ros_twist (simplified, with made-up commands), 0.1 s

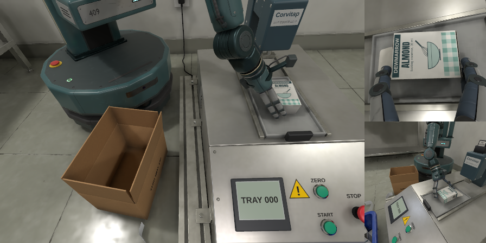R 637 213 253, 37 53 -76, 70 -70 -15, 106, tips 0 -63 122, 10 62 123, -10 62 123. Camera 778 -247 614, -52 42 -74, 67 74 -5

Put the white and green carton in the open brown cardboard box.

twist: {linear: {x: 0.000, y: 0.000, z: 0.000}, angular: {x: 0.00, y: 0.00, z: 0.00}}
gripper: {position: 0.100}
thumb: {thumb_x: 0.000, thumb_y: 0.020, thumb_z: 0.003}
index: {index_x: 0.000, index_y: -0.017, index_z: 0.003}
middle: {middle_x: 0.000, middle_y: -0.018, middle_z: 0.003}
